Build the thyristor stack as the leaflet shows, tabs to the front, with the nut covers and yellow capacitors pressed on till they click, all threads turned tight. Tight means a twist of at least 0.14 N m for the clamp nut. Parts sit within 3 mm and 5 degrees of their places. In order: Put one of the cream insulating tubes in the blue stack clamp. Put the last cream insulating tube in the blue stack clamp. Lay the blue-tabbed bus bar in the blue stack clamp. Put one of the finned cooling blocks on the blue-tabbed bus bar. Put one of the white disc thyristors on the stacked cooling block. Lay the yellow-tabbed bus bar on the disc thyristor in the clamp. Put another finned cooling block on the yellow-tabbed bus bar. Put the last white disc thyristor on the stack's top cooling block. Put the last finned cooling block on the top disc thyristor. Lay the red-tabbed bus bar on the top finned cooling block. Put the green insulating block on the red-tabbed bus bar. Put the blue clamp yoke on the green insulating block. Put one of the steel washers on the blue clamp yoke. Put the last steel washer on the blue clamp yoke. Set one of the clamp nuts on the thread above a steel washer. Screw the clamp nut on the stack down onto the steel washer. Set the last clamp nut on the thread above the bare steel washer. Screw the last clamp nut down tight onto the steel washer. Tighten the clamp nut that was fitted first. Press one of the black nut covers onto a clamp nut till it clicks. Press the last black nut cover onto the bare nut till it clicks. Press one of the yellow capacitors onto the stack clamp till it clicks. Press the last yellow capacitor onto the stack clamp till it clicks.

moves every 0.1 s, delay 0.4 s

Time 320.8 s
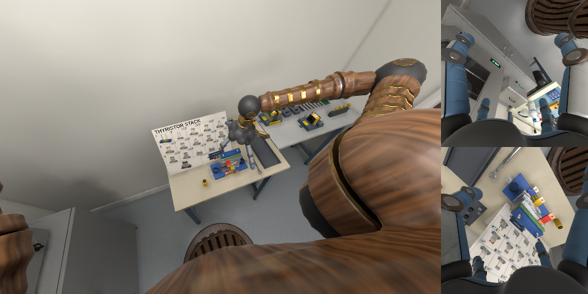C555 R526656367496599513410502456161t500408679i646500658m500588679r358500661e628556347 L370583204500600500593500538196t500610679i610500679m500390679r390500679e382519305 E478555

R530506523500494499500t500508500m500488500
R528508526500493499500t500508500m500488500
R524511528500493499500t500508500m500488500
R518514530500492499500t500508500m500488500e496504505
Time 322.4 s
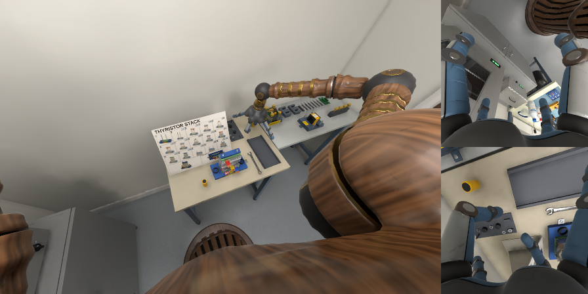C555 R549681417498600506442504418051t500459673i646500658m500530664r358500661e623567352 L370583204500600500593500538196t500610679i610500679m500390679r390500679e382519305 E478555

R479517513500483499500t500505499m500498500
R479514503499482498500t500504500
R476510497499482498500t500504500
R471510492499483499500t500505500e477508511
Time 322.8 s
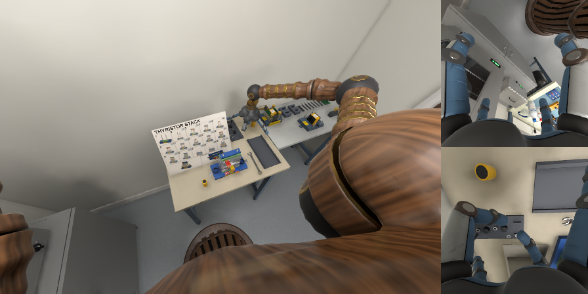C555 R542692429498600503462502408029t500472663i646500658m500520663r358500661e611576360 L370583204500600500593500538196t500610679i610500679m500390679r390500679e382519305 E478555

R470510490499487500500t500505500e475507512
R471509489499492500500t500501499m500498499
R479505492500496500500t500503497i496500503m500492495r498500499
R490502495t500501499i501500500m500498499r496500496
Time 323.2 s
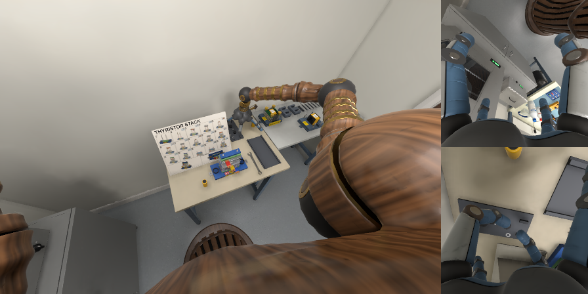C555 R531697428500600501488501401022t500477663i646500658m500519663r358500661e601580364 L370583204500600500593500538196t500610679i610500679m500390679r390500679e382519305 E478555

Rt500504498i497500503m500496497r499500499
Rt500506497i494500505m500493495r506500505
Rt500506497
R497503498t500498503i504500497m500506504r497500497
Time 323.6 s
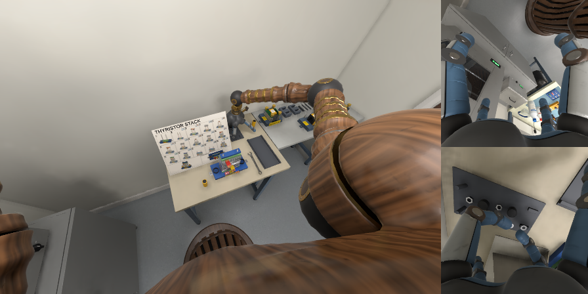C555 R523700425500600500496500400014t500481661i644500659m500515660r357500660e596582367 L370583204500600500593500538196t500610679i610500679m500390679r390500679e382519305 E478555

R490510496
R487515494
R489516495
R493514497
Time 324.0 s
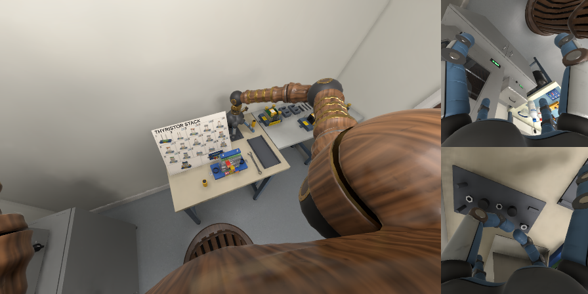C555 R522701425500600500496500400005t500486659i640500662m500510657r361500663e595582367 L370583204500600500593500538196t500610679i610500679m500390679r390500679e382519305 E478555

R497511498i502500498
R501506499
R501502499
hold
